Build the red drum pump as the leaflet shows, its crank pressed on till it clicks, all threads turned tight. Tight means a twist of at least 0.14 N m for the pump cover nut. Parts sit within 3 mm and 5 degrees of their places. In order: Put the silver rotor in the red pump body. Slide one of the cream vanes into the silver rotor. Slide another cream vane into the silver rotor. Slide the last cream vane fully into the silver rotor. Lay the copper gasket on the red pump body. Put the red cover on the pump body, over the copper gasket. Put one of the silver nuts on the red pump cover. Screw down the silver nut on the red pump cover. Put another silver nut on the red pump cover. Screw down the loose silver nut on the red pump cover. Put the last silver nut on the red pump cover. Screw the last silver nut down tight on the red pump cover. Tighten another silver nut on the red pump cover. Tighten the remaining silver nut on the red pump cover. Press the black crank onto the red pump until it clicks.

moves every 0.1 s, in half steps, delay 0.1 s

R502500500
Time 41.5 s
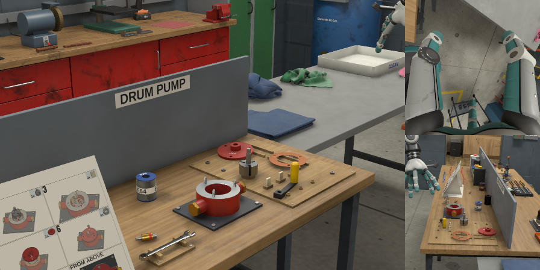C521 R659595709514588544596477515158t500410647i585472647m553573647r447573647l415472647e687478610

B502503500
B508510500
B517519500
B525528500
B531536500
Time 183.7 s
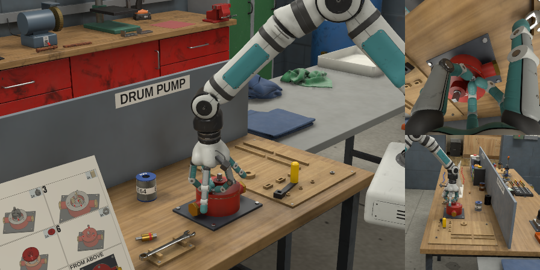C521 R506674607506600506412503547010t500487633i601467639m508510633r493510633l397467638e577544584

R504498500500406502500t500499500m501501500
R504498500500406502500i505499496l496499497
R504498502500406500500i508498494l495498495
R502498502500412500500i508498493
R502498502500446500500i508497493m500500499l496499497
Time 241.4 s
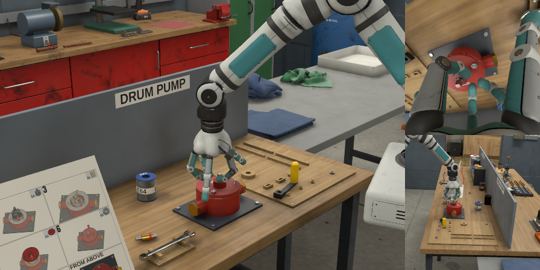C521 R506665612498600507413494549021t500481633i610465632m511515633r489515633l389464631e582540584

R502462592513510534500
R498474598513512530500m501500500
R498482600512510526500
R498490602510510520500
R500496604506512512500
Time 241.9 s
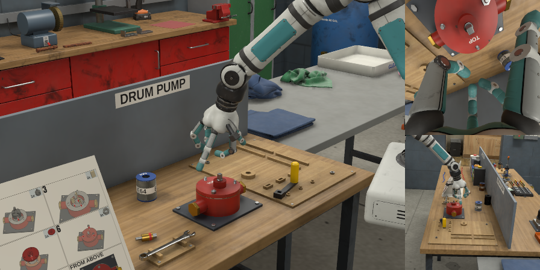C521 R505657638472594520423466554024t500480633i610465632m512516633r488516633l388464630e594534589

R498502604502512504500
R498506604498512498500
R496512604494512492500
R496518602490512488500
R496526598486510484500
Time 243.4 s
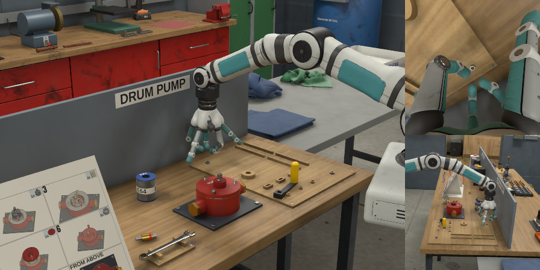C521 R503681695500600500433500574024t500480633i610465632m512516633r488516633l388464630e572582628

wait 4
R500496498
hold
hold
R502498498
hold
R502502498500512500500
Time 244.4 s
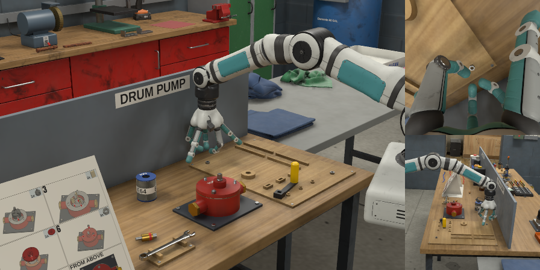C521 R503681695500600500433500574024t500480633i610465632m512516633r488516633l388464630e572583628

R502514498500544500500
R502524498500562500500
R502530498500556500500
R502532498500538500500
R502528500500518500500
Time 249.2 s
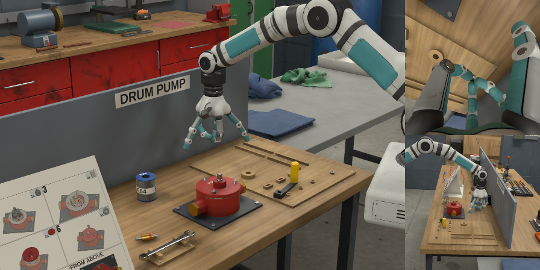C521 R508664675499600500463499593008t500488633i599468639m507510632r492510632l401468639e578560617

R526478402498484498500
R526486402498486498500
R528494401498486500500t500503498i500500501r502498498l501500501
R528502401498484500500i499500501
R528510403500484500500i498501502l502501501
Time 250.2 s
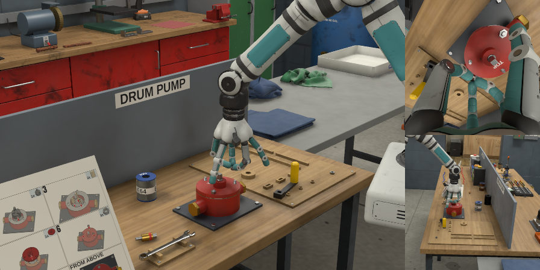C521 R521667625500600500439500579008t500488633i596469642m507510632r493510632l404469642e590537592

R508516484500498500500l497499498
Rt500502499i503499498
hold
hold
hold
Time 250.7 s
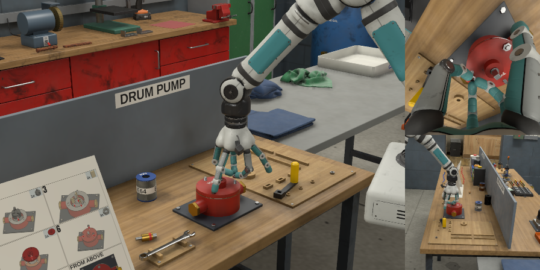C521 R521670622500600500438500578008t500488633i599468640m507509632r493510632l402468640e589537590

hold
hold
R502500502
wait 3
R504504500
R504512500
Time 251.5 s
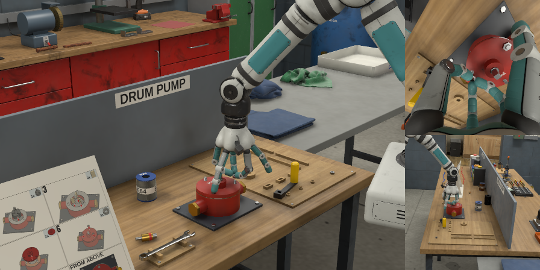C521 R521670622500600500438500579008t500488633i599468640m507509632r493510632l402468640e589537591

R502512502
R502508502
R502506500
hold
hold
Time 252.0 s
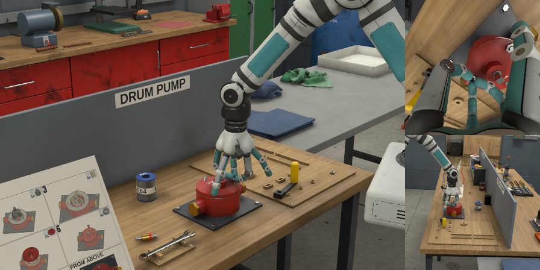C521 R521673622500600500438500579008t500488633i599468640m507510632r493510632l402468640e587538591

Rl499500499
hold
hold
R504500500500530500500
R504500500500562500500t500502498l500500501
R504500500500572500500i499500501l501500501
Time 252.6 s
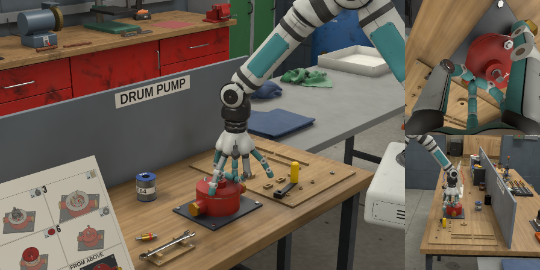C521 R521673622500600500451500587008t500488633i599468640m507510632r493510632l401468639e587538591

R502500500500572500500t500503498i498501501m498497498r502497498l502501502
R502500500500570500500i497501502l503501502
R502500500500568500500i496501502l504501502
R502500500500556500500i497501502
R502500500500540500500
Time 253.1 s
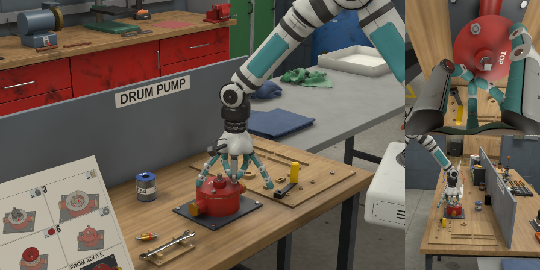C521 R522673622500600500516500599008t500488633i596469641m507510632r493510632l404469642e587539591

R502500500500520500500i498501501l502501501
R502500500500506500500
hold
hold
Rt500501499m499499499r501498499
R502500500498490502500t500499500m500499500r500499500
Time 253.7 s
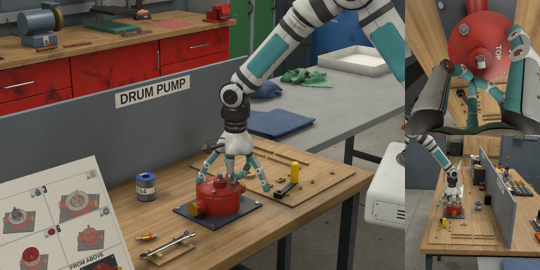C521 R522673622500600500529500596008t500488633i594469642m507510632r493510633l406470643e587539591

R502500500496460504500m500501500r500501500
R504500500494430506500m501501500r500501500
R504500500494416506500t500498500r499502500
R502498502496412506500m501501500
R502498502496410508500t500499500
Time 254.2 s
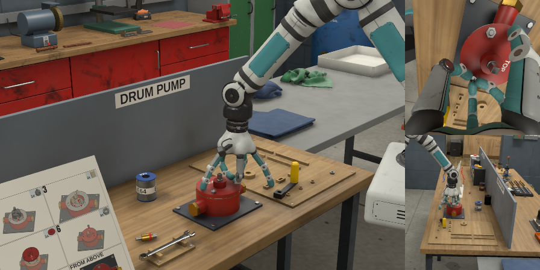C521 R522674622497600495476504597011t500486633i594470643m508511632r492511633l406470643e588539592

R502498502498410508500i507497496l493497496
R502498502498436506500i511496493l488496492
R502498500498474502500i512496492l487496491
R502498500500494500500i511497492l489496492
Rm501500501
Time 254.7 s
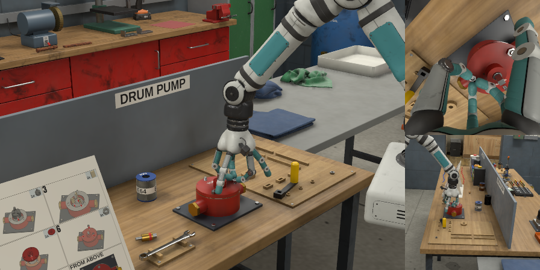C521 R522674622496600492429503570013t500486633i604466636m508512632r491512633l395466636e588539594

R502500500t500501500i507498494r501499500l494498495
R502500500500502500500t500504500m499497501r503496500
R502500500500506500500t500505500m498496501
R502500500500532500500t500505500m498496500r503495500
R502500500500568500500t500501499m499499499r501498499
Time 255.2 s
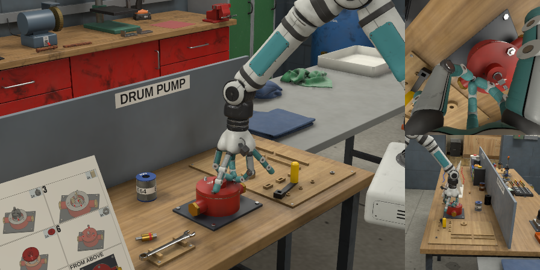C521 R522673622496600492433503574009t500488633i612464629m507510634r493510634l388464630e588539594

R502502500500590500500t500504496i498501502m498497496r502496496l502501502
R502502500500596500500i496501503l504501504
R502500500500594500500i495501504l505502504
R502500500500592500500i496501504r502497497
R502498500500590500500i497501503r503496497l503501502
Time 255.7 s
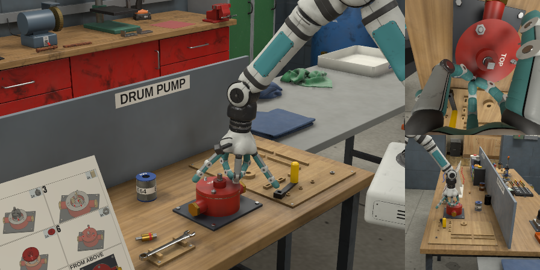C521 R522674622492600498510503599009t500488633i609465632m507510633r493510633l392465634e589537592

R502498500500586500500i495502504
R502500500502568500500t500505497i494502505l499499499
R502498500502536500500t500505496i494502505m497496497r504495496
Rt500506496i494502504l499500499
hold
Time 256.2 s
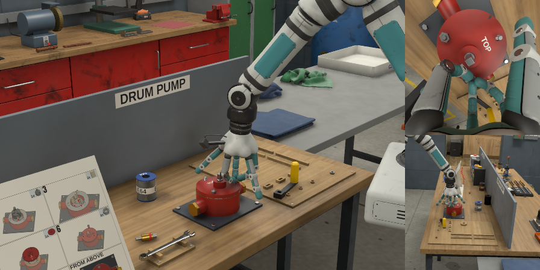C521 R522674622492600503563502578009t500488633i602467638m507510633r493510633l398467638e590537590

Rt500507495m496495496r504494495l500501500
Rt500504497i501500500m498497498r503497497l499499499
R502500500500498500500t500500499i502499499m500499500r500499500
R502500500500480500500t500499500m501500500r500501500
R502500500498446500500m501501500r499501500
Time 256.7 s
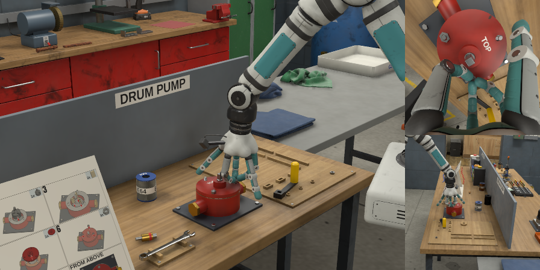C521 R522674622492600503561502580009t500488633i600467640m507510633r492510633l402468641e590537590

R502500502498422500500t500498500r499502500
R502498502500414502500t500498500m501502500
R502498502500410502500t500498500
R504498502500408500500i504499497l493498495
R502500502500406500500i508498494l492498494
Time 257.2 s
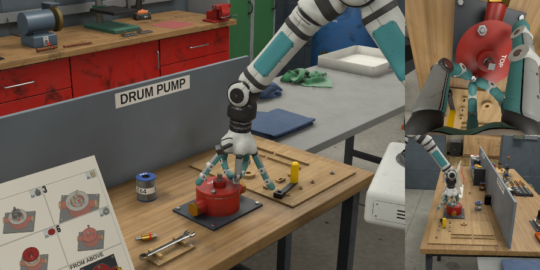C521 R522674622492600497489503599013t500486633i600467639m509512633r491512633l402468641e589537592

R500498500500404500500i510497492r500500499l488497491
R502498500500414500500i508497493l492498493
R504498500500450500500i506498495m500499500l493498494
R502498502500484500500l493498494
Rl493498494
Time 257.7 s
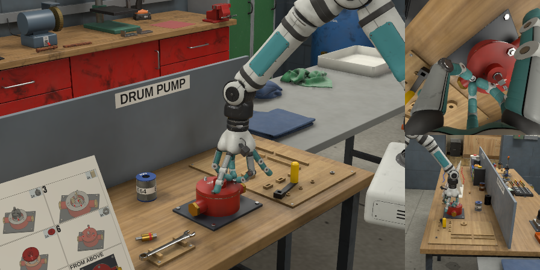C521 R522674622496600492429502570013t500485633i612464630m508513633r491512632l393465634e588539593

Rl496499496
Rm501499499l498499498
hold
R502500498
hold
R504500498
Rm502499501
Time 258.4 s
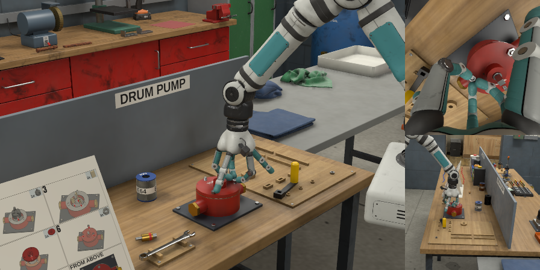C521 R521674622496600492429503570013t500485633i613463629m507512632r491512632l387463629e588539593

hold
Rm502500501
R502500500500500500500t500504500m499497501r502497500
R502500500500504500500t500505500m498496500r503496500
R502498500500528500500t500505500m498496500r503496500
R502498500500566500500t500501499m500499499r501499499
R502500498500588500500t500503496i498501501m498497496r502497496l502501502
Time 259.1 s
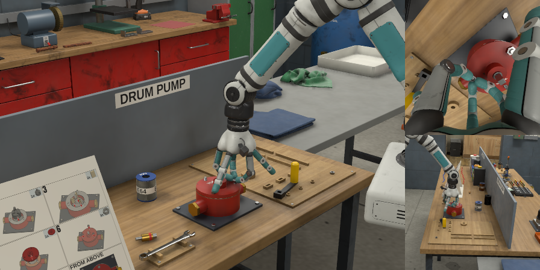C521 R522673622495600493436503577009t500488634i613463629m507510634r493510634l387463629e588538593

R502502498500594500500i497501503l504501503
R502500500500594500500i496501504m497498497l505501504
R504498498500592500500t500503498i494502505m496498497r502496497l505502504
R504498498500588500500t500504498r502495497l506502505
R502498498500586500500i495502504m495497496r502495496l506502505
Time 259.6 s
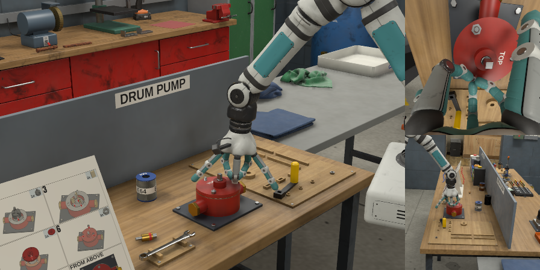C521 R521674622492600499517503599009t500488632i608465633m508510632r493511633l392465633e590537591

R502498498500572500500t500504497i494502505r503494496l506502505
R502500500500540502500t500505496i494502504m494496495r503494495l506502504
Ri494502504r503493495l506502504
Ri497501502
Ri495501503l505502503
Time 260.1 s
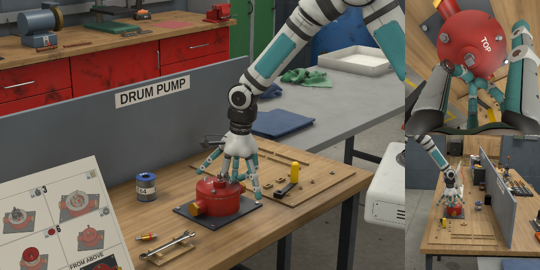C521 R521674622491600503563503578009t500489632i599468640m508510632r493511633l401468640e590537590

Rt500503498i497501501m496497497r502496497l502501501
R502498500500498500500t500501500i500500499m499499500r500499500l499500499
R504500500500482500500t500499500i503499498m501500500r500501500l497499498
R504500500500450500500m501501500r499501500
R502500500500424500500t500498500
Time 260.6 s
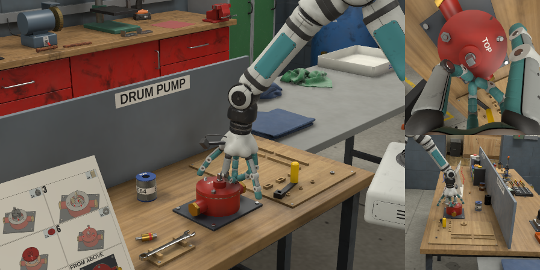C521 R522674622491600503558503581009t500488632i597468641m508510633r493511633l403469641e590537590

R502498502500414500500t500499500
R502498502500412500500
R502498502500408500500t500499500i503499498l496499498
R502498502500406500500i508497494l491497494
R500498500500406500500
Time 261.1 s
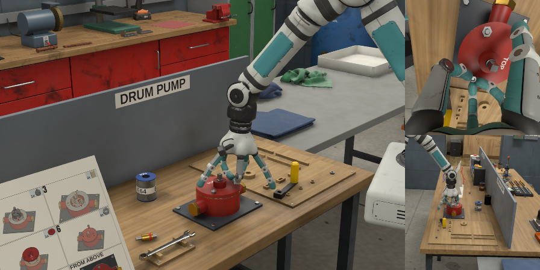C521 R522674622493600496482503598012t500487632i599468640m509511633r492512633l401468640e589538592

R500498500500412500500i507498495l494498495
R502498500500444500500i506498495l496498496
R502498502l496499497
hold
hold
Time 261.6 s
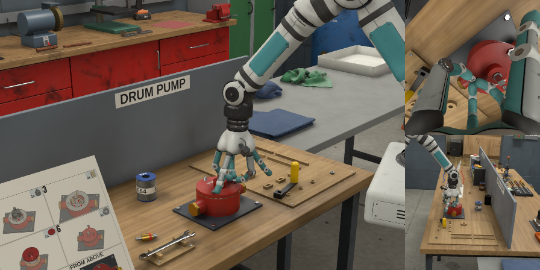C521 R522674622496600493429502570012t500486632i609464633m507512632r492512633l393465635e588539593

R502500500500502500500t500501500i505499496m500498500r501498500l496498496
R502500500498510500500t500505500m498495500r503496500
R504498498500544500500r503496500
R504498500500578500500t500499500i503499497m498496500r501498500l499500499
R502500500500592500500t500501498m499499498r501497497
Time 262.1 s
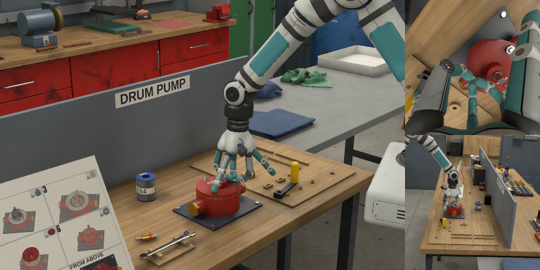C521 R522674622495600493440503580009t500488633i611464631m507510633r493511634l388463630e588538593

R504502500500594500500t500503496i499500500m497498496r502495495l503501503
R504500498500592500500t500504497i498500502r502496496l505502505
R504498498500590500500i497501502l506502505
R504498498500588500500t500504497i498501502m497497497l505502504
R502498498500586500500t500505497i497501503m497496497r503495496l504501503
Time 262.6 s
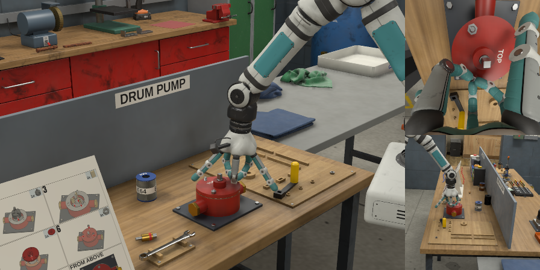C521 R521674622491600499523503597009t500488632i608465634m508509633r493511633l391465633e590537591

R502498498500560500500i494502505m496496496l506502505
R502498498500524500500t500506496i495501504m495495496r503494496l506502504
Ri496501503m495495495r504494495l506502504
Rt500506495
Rt500505496r503494496l505501503
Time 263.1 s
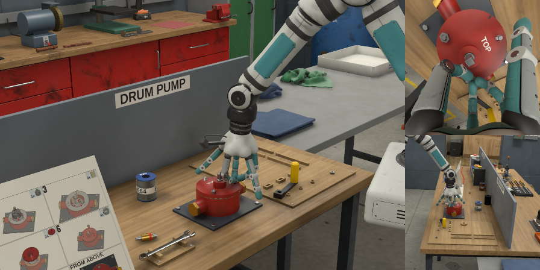C521 R522674622492600503563503578009t500488632i602467639m508510633r493511633l401468640e590537590

Rt500502498m498498498r501497498l501500501
R502500500500496500500t500499500i501500499m500500501r499500500l498500499
R502500500500470500500m500501500
R502498500500436500500t500499500m501501500r499501500
R502498500500418502500t500498500m501501500r499502500
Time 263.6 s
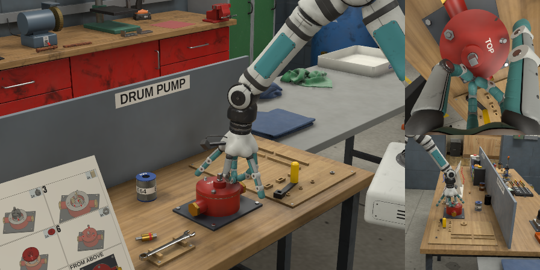C521 R522674622492600501549503587010t500488632i601467639m508510633r493511633l400468640e590537591

R502500502500412502500i500500501m501501500
R502500502500408500500
R502498502500406500500i500500501
R502498502500406500500
R502498500500406500500i504499497l496498497
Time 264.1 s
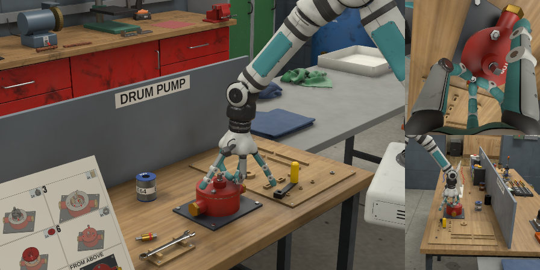C521 R522674622493600495466503594013t500486632i601467639m509511633r492513633l400468639e589538592

R502498500500424500500i508497494r500499500l492497494
R502498502500462500500i509497493m499500499l491496492
R502498500l493497494
R502498498500498500500
Rm502500500
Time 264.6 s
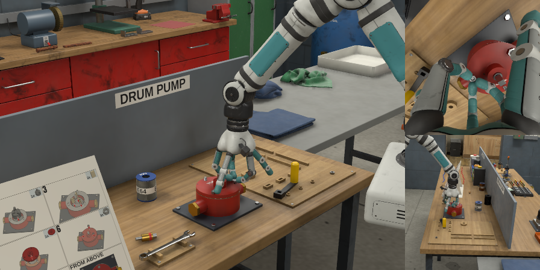C521 R522674622496600492429503570013t500486632i610464632m507512632r492512633l391464632e588539594

hold
R502500500500502500500t500503500i502499498m500497500r502497499l498500498
R502500500500504500500t500505501m499496501r503495500
R502498500500522500500
R502498500500558500500t500499500m498496500r500500499
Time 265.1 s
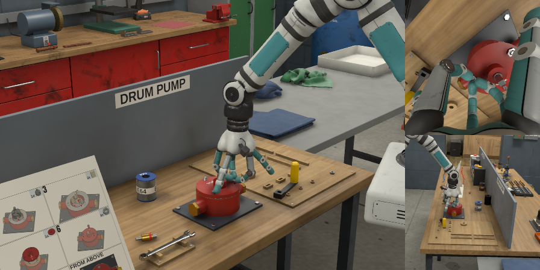C521 R522674622496600492431503573009t500488633i612463630m507510633r493510634l388464630e588539593

R502502500500584500500t500503497m499498498r502497497l500500501
R502502498500594500500t500504496i498501502m498498497r503496496l504501504
R504500498500594500500i496501503r503496497l506502505
R504500498500592500500t500505496i495502504r503495496
R504500498500590500500i495502504m497498497l504501503
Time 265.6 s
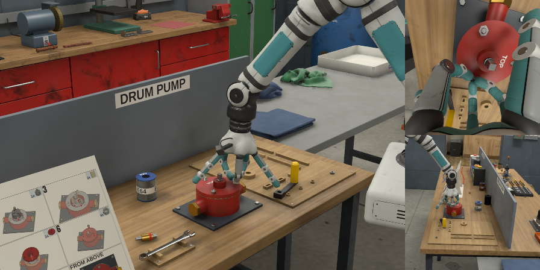C521 R521674622492600498504503600009t500488633i609464632m508509633r493511633l392465633e589537592

R502500498500588500500t500506496i494502505r503494496l506502505
R502500500500578500500t500506495i494502505m496497496r503493495l506502505
R502500500500546500500i494502504l506502504
Rt500507494i494502504m496496496r504492494l505502503
Ri494502504l505501503
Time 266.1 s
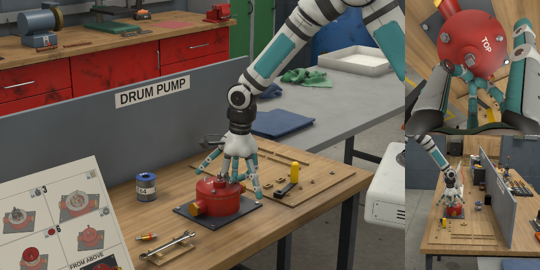C521 R521674622492600503562503578009t500488633i601467639m508510633r493511633l400467639e589537590

Ri493502504l507502504
Rt500505496i496501502m497497497r503494496l504501502
Rt500501499i501500499m499499499r501498499l499500499
R504500500500490502500t500499500i505499497m500501500r500501500l496499497
R504500500500458502500m501501500
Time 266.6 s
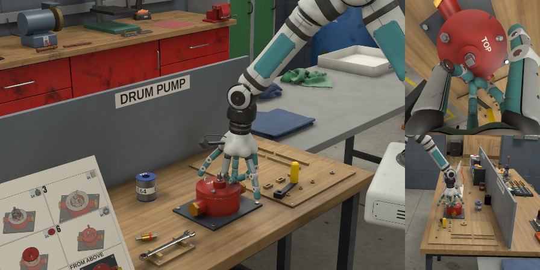C521 R521674622492600503561503579009t500488633i596469642m508510633r493511633l404469642e589537590

R502500500500428500500t500499500r499502500
R502498502500414500500t500498500m501501500
R502498502500410500500m501501500r499501500l499500500
R502498502500408500500
R502498502500406500500i507497495r499500500l494498496
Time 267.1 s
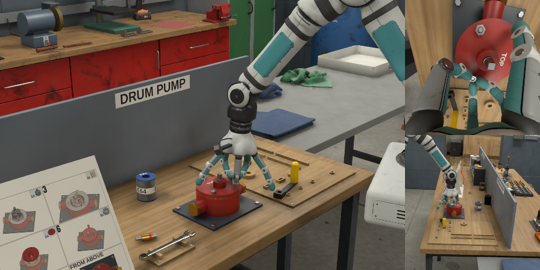C521 R522674622492600497494503600013t500486633i599468640m509511633r492513633l401468639e589537592

R502498502500406500500i510496493l491497493
R500498500500408502500i510496492m499500500r500499500l490496492
R502500500500438500500i507498494l492497494
R502498500500476500500l495498496
Ri502499498l497499498
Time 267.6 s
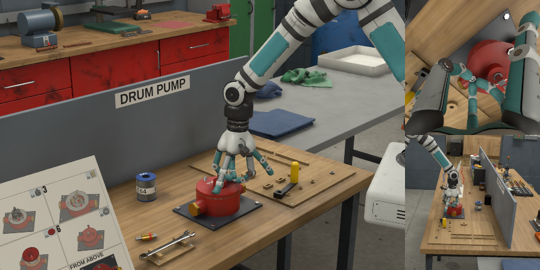C521 R522674622496600493429503571013t500486633i608465633m507512633r492512633l389464631e588539593

Ri502499498
R502500500t500501500i504499496m501498500r501498499l498500498
R502500500500502500500t500505500m499495500r503496499
R502500500500506500500m498495500r503495500
R502498500500536500500t500505500m498495500r502498500
